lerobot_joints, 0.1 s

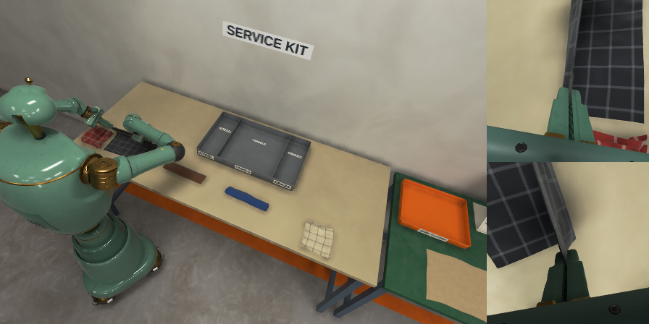R joints 76 31 -85 111 84 -103 -156, 485 -93 109, 37 3 -93, 93 -4 37, 2. L joints 68 58 -80 113 91 -51 145, 481 155 110, 31 -57 -76, -92 4 -40, 2. Torso joints 356. Base. Camera -358 -900 1287, 60 17 -78, 35 -93 7
{"right_j1.pos": 76.4, "right_j2.pos": 30.9, "right_j3.pos": -84.7, "right_j4.pos": 111.0, "right_j5.pos": 83.5, "right_j6.pos": -103.2, "right_j7.pos": -156.1, "right_grip.pos": 2, "left_j1.pos": 68.4, "left_j2.pos": 57.6, "left_j3.pos": -79.8, "left_j4.pos": 112.5, "left_j5.pos": 91.2, "left_j6.pos": -50.5, "left_j7.pos": 145.0, "left_grip.pos": 2, "t1.pos": 356.2, "forward.pos": 0.0, "left.pos": 0.0, "turn_left.pos": 0.0}

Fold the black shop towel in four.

{"right_j1.pos": 74.4, "right_j2.pos": 31.8, "right_j3.pos": -86.3, "right_j4.pos": 114.4, "right_j5.pos": 79.6, "right_j6.pos": -103.3, "right_j7.pos": -152.7, "right_grip.pos": 0, "left_j1.pos": 65.3, "left_j2.pos": 59.4, "left_j3.pos": -80.2, "left_j4.pos": 115.8, "left_j5.pos": 84.2, "left_j6.pos": -47.5, "left_j7.pos": 147.4, "left_grip.pos": 0, "t1.pos": 356.2, "forward.pos": 0.2, "left.pos": 0.0, "turn_left.pos": 0.0}
